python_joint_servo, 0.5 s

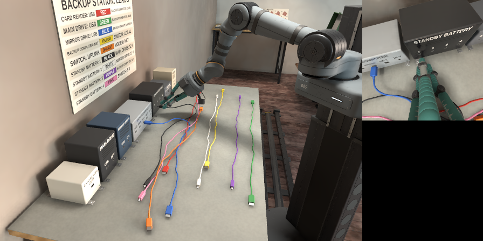R joints -18 89 69 89 -40 -37 1, 518 -460 59, 59 -46 -67, -26 -89 38, 13. Torso joints 834. Base. Camera 900 618 552, -35 -82 -45, -92 39 1
arm.servo_j([-0.322, 1.550, 1.209, 1.561, -0.701, -0.648, 0.019])
arm.gripper.move(0.013)
torso.move(0.834)
base.move(0.000, 0.000, 0.000)

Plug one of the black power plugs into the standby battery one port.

arm.servo_j([-0.298, 1.499, 1.246, 1.506, -0.689, -0.624, 0.023])
arm.gripper.move(0.000)
